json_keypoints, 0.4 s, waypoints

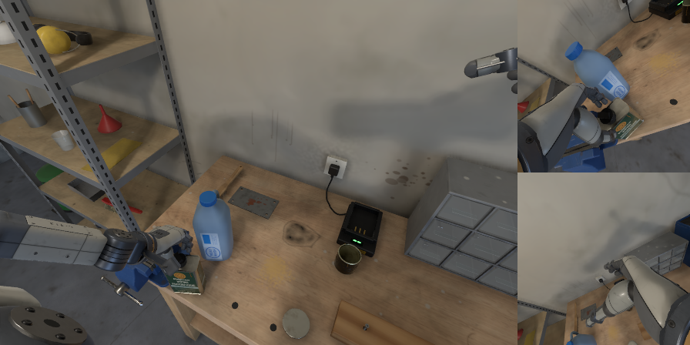R 463 -59 671, 36 78 -50, 86 -49 -14, 96, tips 15 -12 123, 21 106 124, 4 106 125, -13 107 122, -28 104 102. L 316 379 159, -1 -1 -100, -99 -12 1, 55, tips 15 -12 124, 24 -81 125, 6 -83 125, -10 -41 62, -22 -39 56. Camera 114 39 761, 66 35 -67, 47 -89 0
{"right": {"points": [419.1, -152.8, 732.0, 413.0, -30.4, 679.6, 512.8, -87.3, 663.4], "thumb": [14.9, -12.0, 123.1], "index": [21.1, 105.6, 124.2], "middle": [3.9, 106.3, 125.3], "ring": [-12.5, 106.7, 121.6], "little": [-28.2, 104.3, 102.2]}, "left": {"points": [316.9, 380.1, 278.8, 279.0, 374.9, 159.0, 353.2, 384.0, 158.5], "thumb": [15.5, -12.2, 124.2], "index": [23.8, -81.0, 125.1], "middle": [6.4, -82.8, 125.1], "ring": [-10.1, -40.9, 62.2], "little": [-21.5, -39.3, 56.1]}}

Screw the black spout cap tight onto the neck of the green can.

{"right": {"points": [419.3, -152.8, 731.7, 413.1, -30.4, 679.3, 512.9, -87.3, 663.1]}, "left": {"points": [318.1, 379.7, 278.1, 291.8, 352.8, 158.4, 341.6, 406.6, 157.8], "thumb": [15.5, -12.9, 124.3], "index": [23.9, -81.3, 125.0], "middle": [6.4, -81.2, 125.2], "ring": [-10.0, -41.2, 65.4], "little": [-21.5, -39.3, 58.1]}}
